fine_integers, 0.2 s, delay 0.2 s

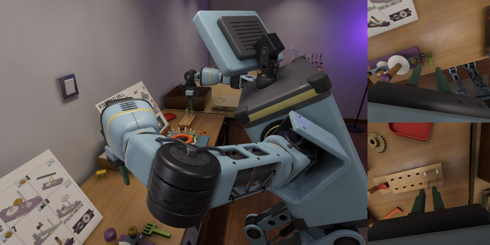R 556 -584 107, 0 0 -100, 1 -100 0, 18. L 484 310 211, -1 -1 -100, -49 -87 1, 34. Base. Camera 168 761 620, 29 -86 -41, -95 -30 -4
55632,-58395,10679,-31396,-222,45,1795,48396,30955,21062,30298,-7998,-94,3363,0,0,0

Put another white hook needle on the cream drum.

55605,-58405,7572,-31400,-222,53,1795,48389,30955,21060,30298,-7998,-94,3363,-25,15,2
